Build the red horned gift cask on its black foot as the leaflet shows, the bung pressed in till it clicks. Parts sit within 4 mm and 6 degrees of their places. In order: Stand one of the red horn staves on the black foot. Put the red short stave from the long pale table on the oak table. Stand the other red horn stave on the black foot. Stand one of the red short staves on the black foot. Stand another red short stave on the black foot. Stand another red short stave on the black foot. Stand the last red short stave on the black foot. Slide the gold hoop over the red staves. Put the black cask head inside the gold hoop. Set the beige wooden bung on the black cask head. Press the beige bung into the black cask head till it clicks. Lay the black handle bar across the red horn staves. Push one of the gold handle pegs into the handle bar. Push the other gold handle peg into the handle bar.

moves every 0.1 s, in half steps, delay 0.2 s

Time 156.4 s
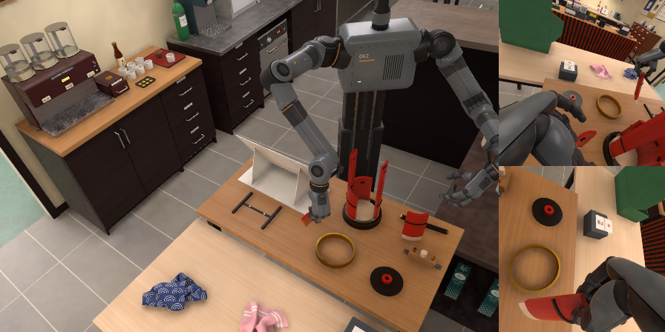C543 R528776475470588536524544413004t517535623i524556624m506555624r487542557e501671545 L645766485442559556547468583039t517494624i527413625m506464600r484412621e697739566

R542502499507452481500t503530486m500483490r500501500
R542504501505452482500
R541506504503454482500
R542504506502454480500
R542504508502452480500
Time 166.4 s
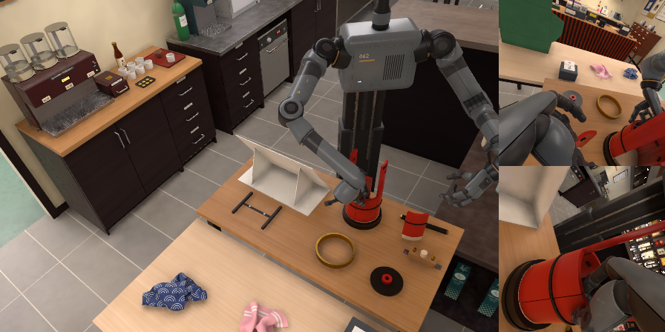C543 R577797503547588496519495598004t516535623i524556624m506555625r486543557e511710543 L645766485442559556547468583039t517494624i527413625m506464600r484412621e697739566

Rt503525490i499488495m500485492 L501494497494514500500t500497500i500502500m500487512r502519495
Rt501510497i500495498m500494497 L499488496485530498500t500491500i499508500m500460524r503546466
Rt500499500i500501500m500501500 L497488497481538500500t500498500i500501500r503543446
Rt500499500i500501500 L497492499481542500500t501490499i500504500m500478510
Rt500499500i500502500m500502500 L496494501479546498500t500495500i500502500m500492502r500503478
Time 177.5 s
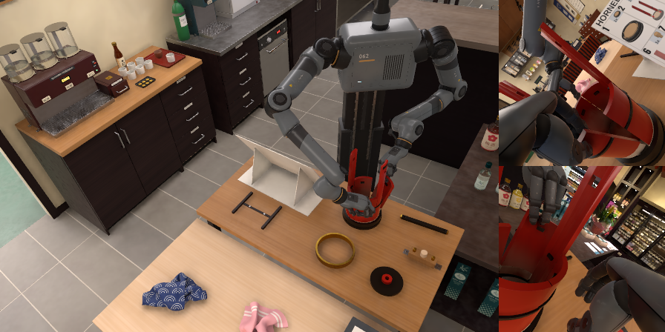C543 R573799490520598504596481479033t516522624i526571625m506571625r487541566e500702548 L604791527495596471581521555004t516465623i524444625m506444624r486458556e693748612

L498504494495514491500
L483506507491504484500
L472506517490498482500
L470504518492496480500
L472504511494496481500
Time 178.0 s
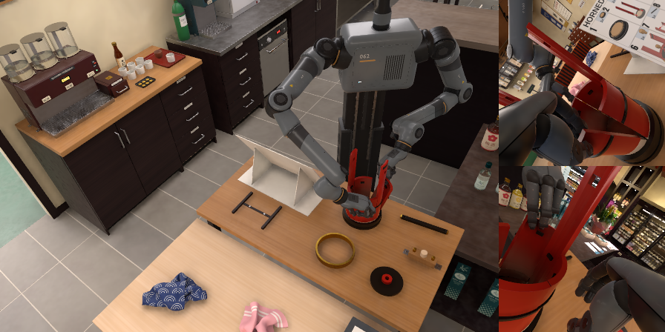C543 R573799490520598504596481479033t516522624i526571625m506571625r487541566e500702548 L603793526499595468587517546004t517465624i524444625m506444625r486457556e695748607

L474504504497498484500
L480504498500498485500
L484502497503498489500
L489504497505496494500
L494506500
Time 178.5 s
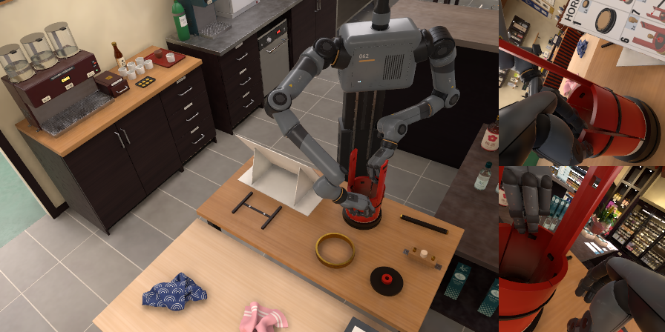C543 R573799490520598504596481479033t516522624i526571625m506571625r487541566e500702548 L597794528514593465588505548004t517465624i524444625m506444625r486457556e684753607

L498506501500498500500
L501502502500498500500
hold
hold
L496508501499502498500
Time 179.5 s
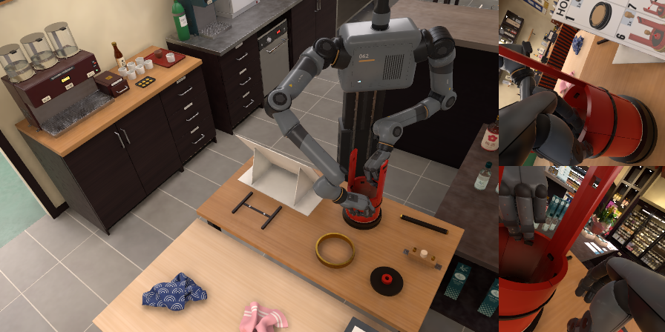C543 R573799490520598504596481479033t516522624i526571625m506571625r487541566e500702548 L595797528518592466587501548004t517465624i524444625m506444624r486457556e680754605

R460510473478492505500t501496500i500505500m500504500 Lt501492497i500505498m500504498
R447522472477492507500e493510511 Lt500501500i500499500m500499500
R440534477478494509500t500498500i500502500e493512513 Lt500501500i500499500
R432540484480496508500e490520520 Lt500501500i500498500m500498500
R423540495482498510500e485520526 L502498499t500501500i500498500m500498500
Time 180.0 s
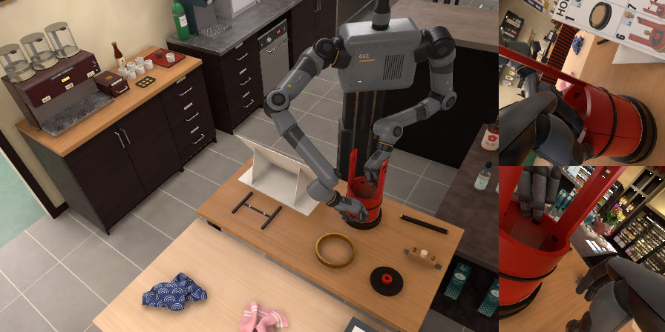C543 R564802485516598490598483486040t517519624i526575625m506575625r487541566e499704550 L595797528518592466587501548008t517467624i524443625m506443625r486457556e680754606

R416536501485500511500e482514529 L500482500t501505500i501493500m500494500r500501502
R417532503485502511500e481512527 L499464503t500510500i501488500m500489500r500501505
R421528504487502512500 L499450503503502501500i501488500m500488500r500501505
R427520502489502512500 L501444502506506505500i501493500m500492500r500501505
R435514493488502514500 L503442503512514513500t500502500r500501505
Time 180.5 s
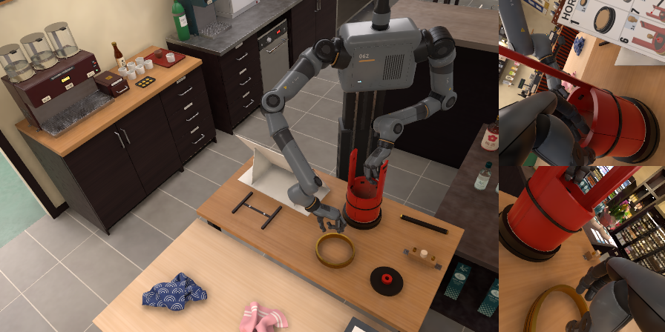C543 R544812483507597476599490489041t517518624i526575625m506575625r487541566e495708557 L595794528518592466587501548020t517472624i525436625m506437625r487458559e680754605

R447510485488502514500 L504440507521522519500i500500499r500501504
R471506488492502509500 L506432513524530524500r500501503
L510424518527534525500
L514414523531536526500
L515408527535538525500e532478448
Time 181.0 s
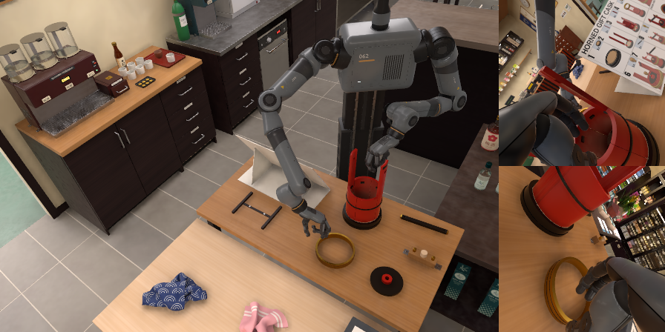C543 R528815481496594466599500488041t517518624i526575625m506575625r487541566e493709561 L595777530500598478594508534033t517478624i526429624m506429625r487459566e688752598

L520404529536538522500e519482448
L525402528540538519500e510484445
L536404520544534513500e499484437
L549408508549530508500e494484435
L567422485552520498500
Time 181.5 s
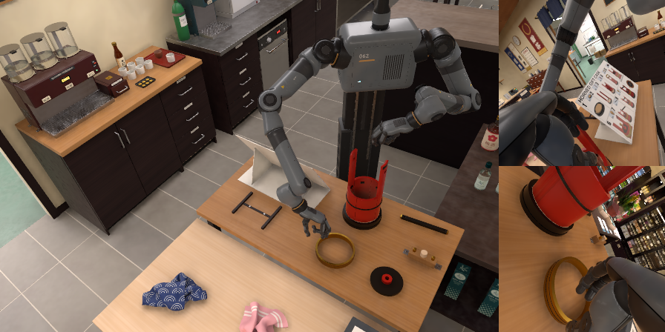C543 R528815481496594466599500487041t517518624i526575625m506575625r487541566e493709561 L599752539477596514597523505033t517478624i526429624m506429625r487460566e695747584

L580440462553506490500
L586470440549490483500e536454455
L587498424543476476500e551446467
L582520415533466473500
L574534416525460473500
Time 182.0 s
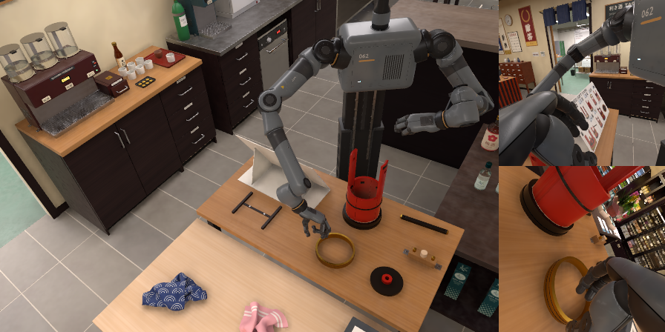C543 R528815481496594466599500487041t517518624i526575625m506575625r487541566e493709561 L617733534482580557598518504033t517478624i526429624m506429625r487460566e699739569

L565544421518456476500
L555548428511454476500
L545550444507454477500
L535548458502456480500
L525546473497462484500
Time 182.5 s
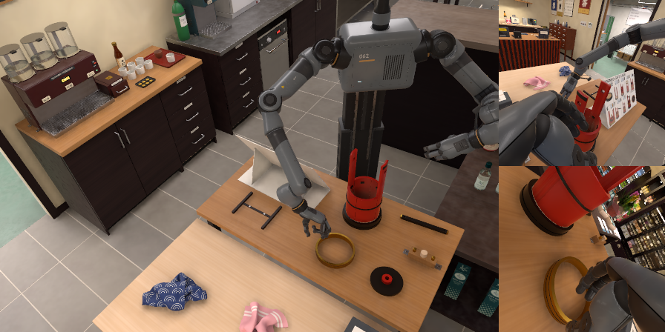C543 R528815481496594466599500487041t517518624i526575625m506575625r487541566e493709561 L638743511474570566588488546033t517478624i526429624m506429625r487460566e707731567

L515540487496470489500
L505524496498482494500
L500508500
hold
hold
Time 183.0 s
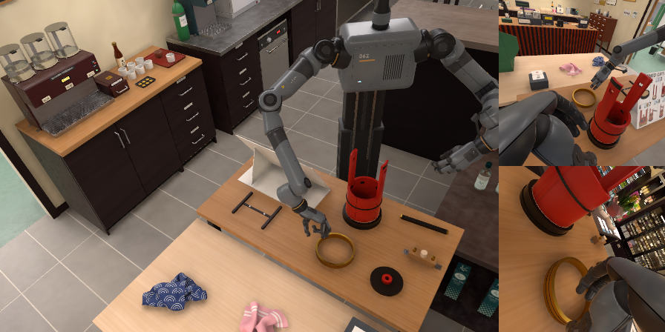C543 R528815481496594466599500487041t517518624i526575625m506575625r487541566e493709561 L643753505465573558571480568033t517478624i526429624m506429625r487460566e710731574

hold
hold
R502530487498500501500
R502562472e552560478
R502566474497500499500e560560477
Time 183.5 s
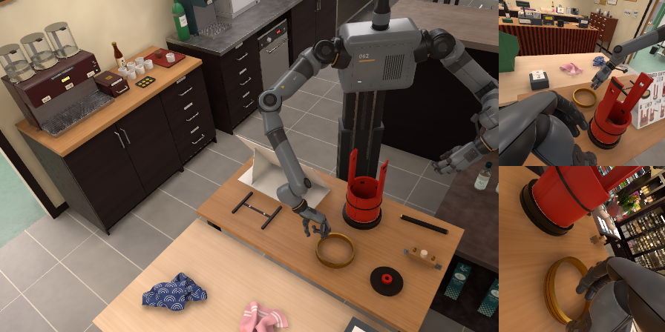C543 R528816480496594466599500487041t517518624i526575625m506575625r487541566e493709561 L643753505465574558571480568033t517478624i526429624m506429625r487460566e710731574

R502550480
R500538487
R498530494
R499516498
hold
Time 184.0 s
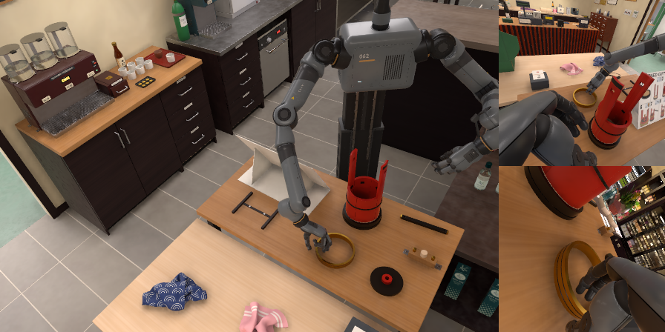C543 R528830475497594465599499487041t517518624i526575625m506575625r487541566e507723556 L643753505465574558571480568033t517478624i526429624m506429625r487460566e710731574

hold
hold
Rt500506500i500495500m500495500
hold
Rm500495500
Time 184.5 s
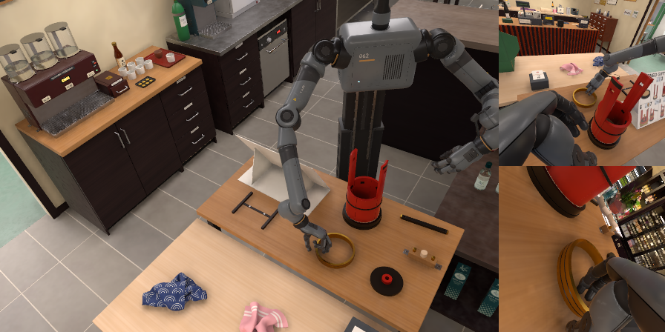C543 R528832474496593464599499487040t517518624i526575625m506575625r487541566e510725555 L643753505465574558571480568033t517478624i526429624m506429625r487460566e710731574

Rt500504500i500495500m500495500
Rt500504500i500495500m500495500
Rt500504500i500495500m500495500
Rt500504500i500495500m500495500
Rt500504500i500495500m500495500
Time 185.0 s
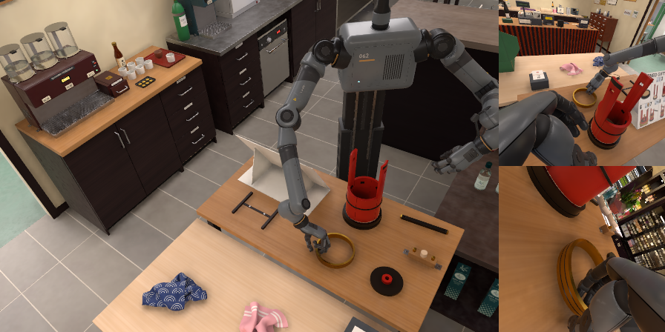C543 R528832474496593464599499487024t517526624i525567625m506567625r487541566e510725555 L643753505465574558571480568033t517478624i526429624m506429625r487460566e710731574

Rt500504500i500495500m500495500
Rt500505500i500495500m500495500
Rt500505500i500495500m500495500
Rt500505500i500495500m500495500
Rt500505500i499495500m500494500
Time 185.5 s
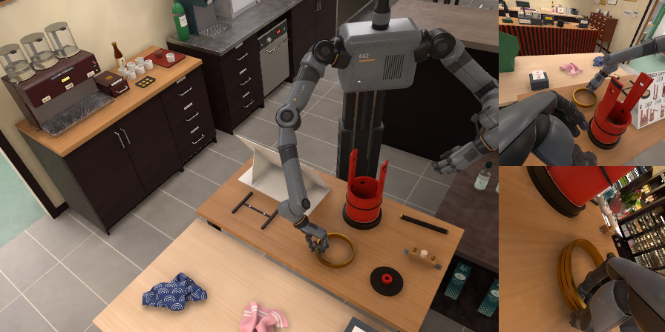C543 R528832474496593464599499487010t517533624i525560625m506559625r487541566e510725555 L643753505465574558571480568033t517478624i526429624m506429625r487460566e710731574

Rt500501500i499494500m500499500
Rt500507498i500497499m500496498
Rt502519493i499492496m500491495r500500498
Rt504530486i499488493m500486492r500500497
Rt504531485i499486493m500485491
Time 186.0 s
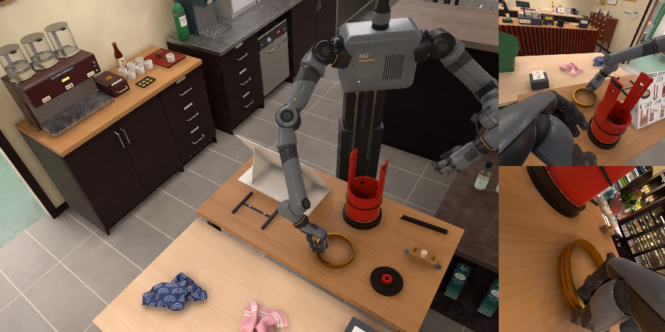C543 R528832474496593464599499487004t517535624i524554625m506556625r487541566e510725555 L643753505465574558571480568033t517478624i526429624m506429625r487460566e710731574

Ri499484493m500485492r500500497
Rr500500497
hold
Rr500500497
hold
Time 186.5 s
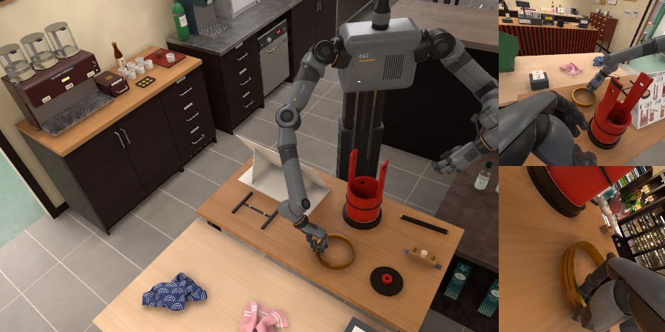C543 R528832474496593464599499487001t517538623i524555625m506555624r487541561e510725555 L643753505465574558571480568033t517478624i526429624m506429625r487460566e710731574

R500490500
R499470498r500501498
R498452501502498499500
R500440506503496497500
R501428510503490491500t504528487i499482492m500484491r500501499e456454507
R504416511507480483500e468458504
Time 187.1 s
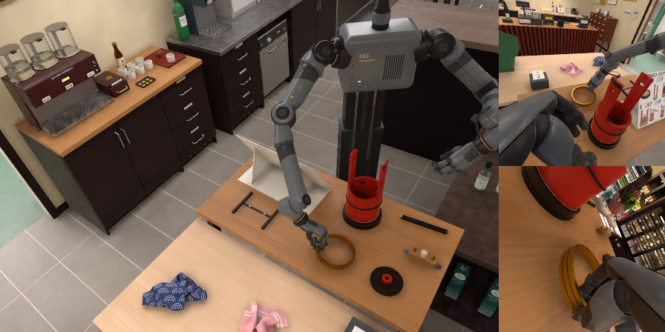C543 R528828474496593465599499488000t517539623i524556625m506555625r487541558e504721556 L643753505465573558571480568033t517478624i526429624m506429625r487460566e710731574

R505402511510474478500e476462503
R509394510510474478500e478462503
R511390507508476479500e480460502
R514390510507476481500e482460502
R516388510505478482500e484460501
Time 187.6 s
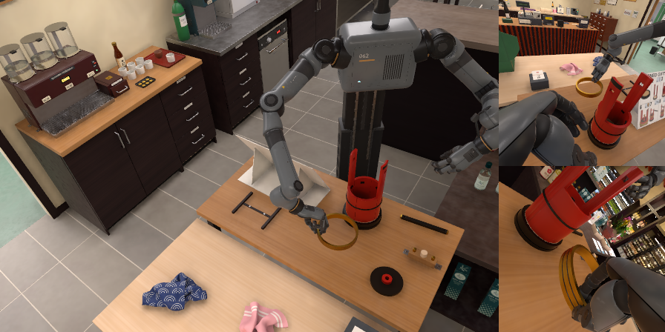C543 R530802477515595472599486505000t517539623i524556625m506555625r486542557e494708558 L643753505465574558571480568033t517478624i526429624m506429625r487460566e710731574

R520392510505478484500e487462504
R524392511503478484500e489464499
R529394514503478484500
R534394516502476487500
R541398518498476488500
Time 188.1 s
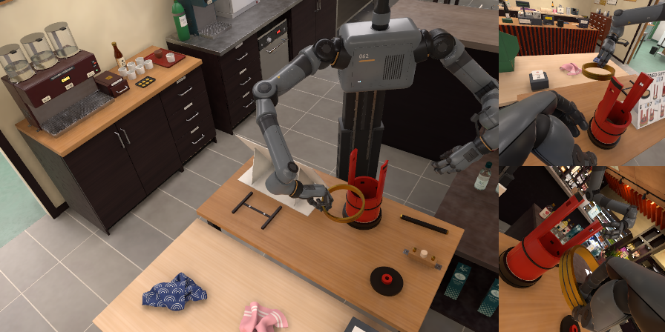C543 R534775481533592480593472523000t517539623i524556625m506555625r486542557e489697560 L643753505465574558571480568033t517478624i526429624m506429625r487460566e710732574

R550404526497476490500e493466504
R558412532494472494500e496468501
R568428537491470499500e497470499
R576448543490470503500
R575470546490470507500
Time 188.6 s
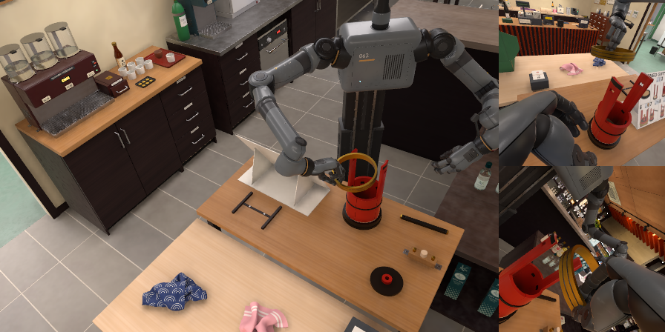C543 R548745488546588488581464546000t517539623i524556625m506555625r486542557e487688561 L643753505465574558571480568033t517478624i526429624m506429625r487460566e710731574

R569490546487470511500
R557508543485472513500
R542516539486472517500
R525514528492480513500
R512506511495490506500
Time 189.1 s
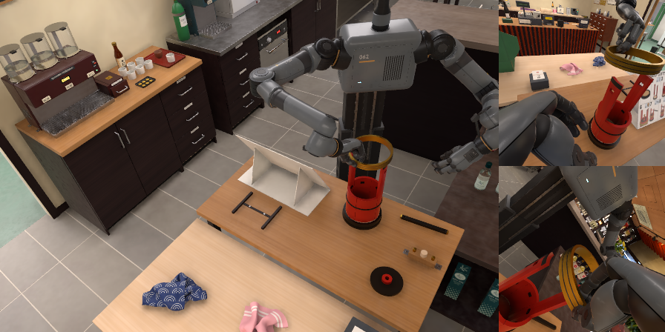C543 R567739500540591489567478571000t517539623i524556625m506555625r486542557e488684559 L643753505465574558571480568033t517478624i526429624m506429625r487460566e710732574

Re501494497
R498500501
hold
R500504500506500506500
R503508497516500516500
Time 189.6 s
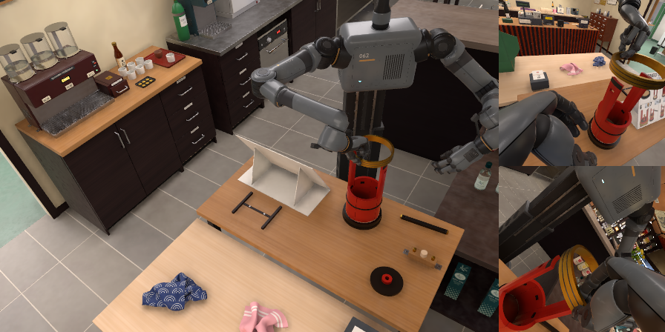C543 R570740504536593489561486578000t517539623i524556625m506555625r486542557e489683557 L643753505465574558571480568033t517478624i526429624m506429625r487460566e710731574

R505512496516500516500
R505516496
R502516499
R499516503
R495512504
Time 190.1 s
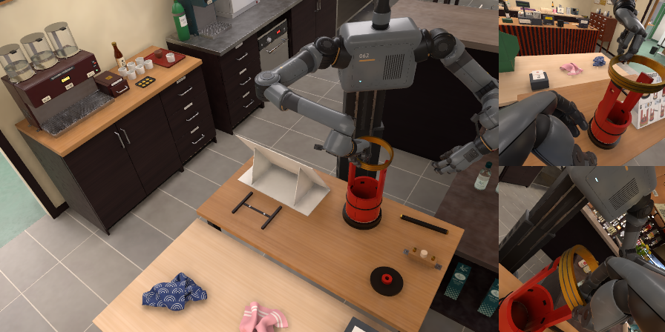C543 R571744504527596497562485577000t517539623i524556625m506555625r486542557e493685553 L643753505465573558571480568033t517478624i526429624m506429625r487460566e710731574

R494506506
R494502506
R494500506
R494502506499500496500t504527487i498481491m500483490
R493506504493500492500
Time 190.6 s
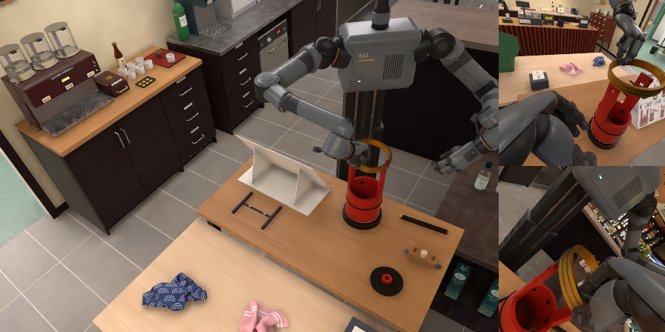C543 R569746505527596497562485577000t517539623i524556625m506555625r486542557e492686553 L643753505465574558571480568033t517478624i526429624m506429625r487460566e710731574

R493508504490500488500
R495510506489500487500
R499514503492500488500
R503520497e500504500
R505518496
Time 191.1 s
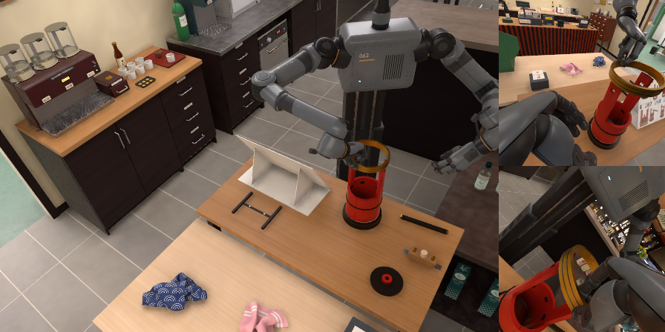C543 R568748506535593491561485578000t517539623i524556625m506555625r486542557e489687558 L643753505465574558571480568033t517478624i526429624m506429625r487460566e710731574

R505510496
R502502499
hold
hold
hold
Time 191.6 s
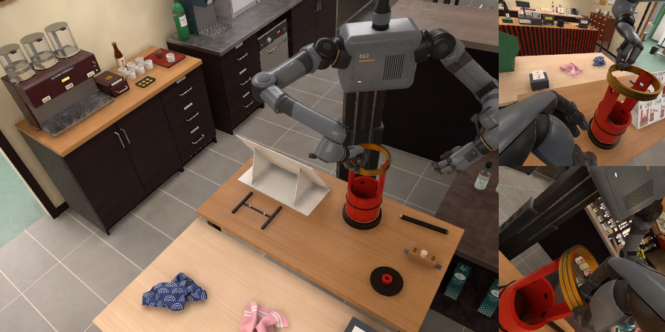C543 R569752505537592489561485578000t517539623i524556625m506555625r486542557e489688557 L643753505465573558571480568033t517478624i526429624m506429625r487460566e710731574

R500528500
R502556499
R501566502
R501564502497500499500 L500500500
R499564503e509526495
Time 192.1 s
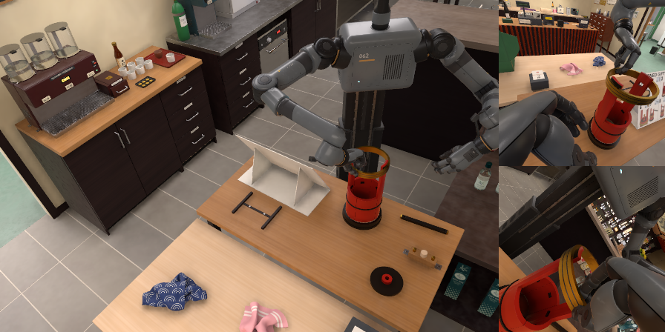C543 R569758505537592489561485578000t517539623i524556625m506555625r486542557e490691557 L643753505465574558571480568033t517478624i526429624m506429625r487460566e710731574

R499564503e512526492
R501564502e513528494
R501562502e513528494
R500548500
R500532500t505527488
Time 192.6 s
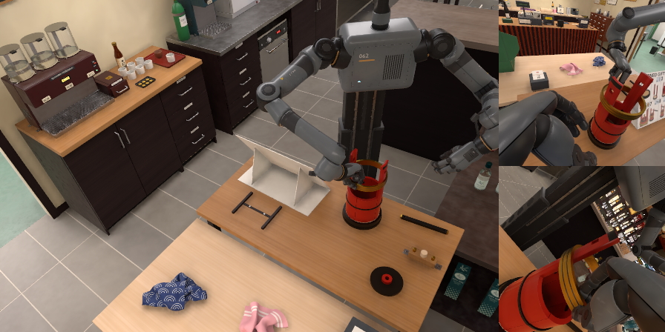C543 R569774505538592489561485578000t517539623i524556625m506555625r486542557e493699555 L643753505465574558571480568033t517478624i526429624m506429625r487460566e710731574

R499526503
R499524504
R500514500
hold
hold
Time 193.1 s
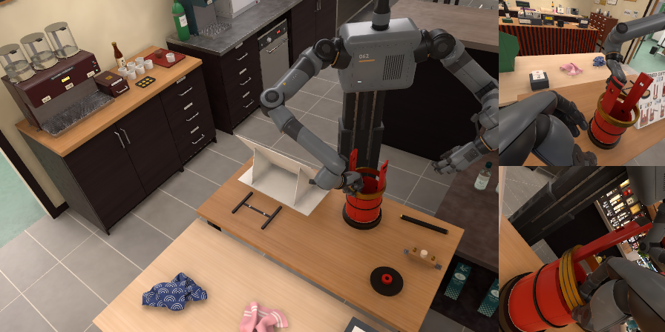C543 R569786505538592489561485578000t518538623i524556625m506555625r486542557e496704554 L643753505465574558571480568033t517478624i526429624m506429625r487460566e710732574

hold
R503496503491500505500
R504492507485500511500
R504496505490500507500
R503504503497500503500
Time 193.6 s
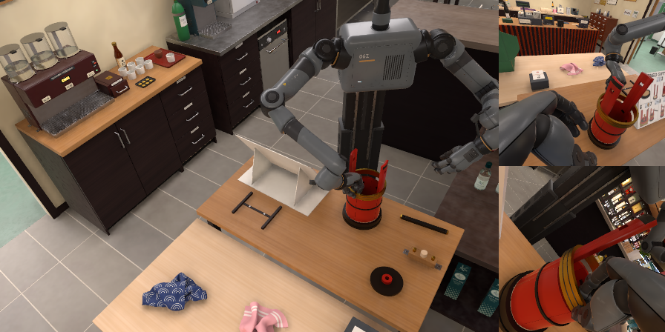C543 R569787505536592486561488578000t518538623i524555625m506555625r486542557e495704555 L643753505465574558571480568033t517478624i526429624m506429625r487460566e710732574

R501510502
R499508498
R497506497
R494502495
R497502497501500497500
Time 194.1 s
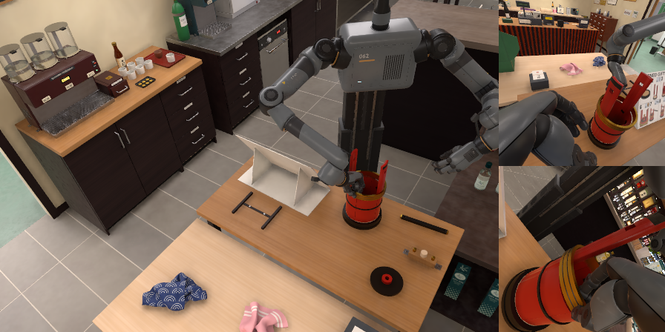C543 R570788505532593482561494579000t518538623i524556625m506555625r486542557e494703555 L643753505465574558571480568033t517478624i526429624m506429625r487460566e710732574

R499506498505500494500
R499508498507500496500
R499508498505500496500
R498508501
R498506501
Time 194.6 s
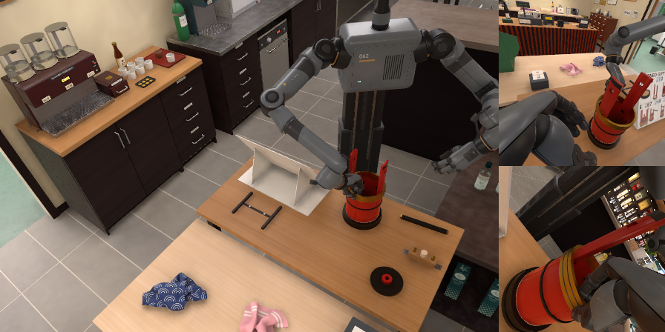C543 R569789505534592484561491579000t518538623i524555625m506555625r486542557e496705554 L643753505465574558571480568033t517478624i526429624m506429625r487460566e710732574

R499510503
R501512502
hold
hold
R498504501
